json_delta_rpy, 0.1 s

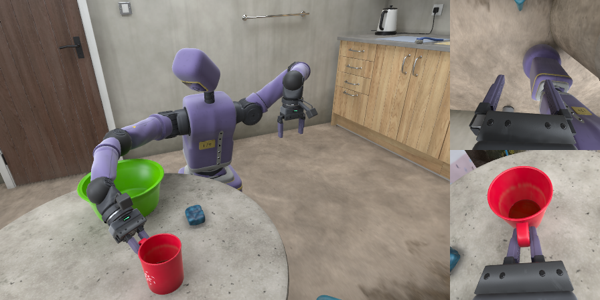R 612 -297 53, 68 43 -59, 54 -84 0, 15. L 316 232 132, 0 0 -100, 0 -100 0, 68. Camera 1130 -261 525, -86 27 -44, 32 95 -5

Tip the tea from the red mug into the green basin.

{"right": {"grip": 0.01}}
